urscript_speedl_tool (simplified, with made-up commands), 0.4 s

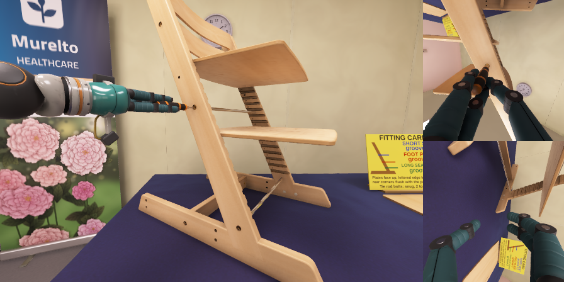R 422 143 247, -17 49 85, -11 -87 48, 46, tips 0 -32 145, 12 31 147, -12 32 146. L -122 -34 416, 61 1 79, -79 0 61, 0, tips 0 -7 148, 12 -34 158, -12 -13 157. Base. Head 5 7. Camera 364, 0 13 99, 100 0 0

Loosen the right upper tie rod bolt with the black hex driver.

right: speedl(in_tool([0.000, 0.000, 0.000, 0.00, 0.00, 0.00]), a=5)
right: rq_move(161)
right: set_thumb([0.000, 0.000, 0.000])
right: set_index([0.000, 0.000, 0.000])
right: set_middle([0.000, 0.000, 0.000])
left: speedl(in_tool([0.000, 0.000, 0.005, 0.00, -0.02, 0.01]), a=5)
left: rq_move(255)
left: set_thumb([0.000, 0.000, 0.000])
left: set_index([0.000, 0.000, 0.000])
left: set_middle([0.000, 0.000, 0.000])
set_base([0.000, 0.000, 0.000])
set_head([0.00, 0.00])
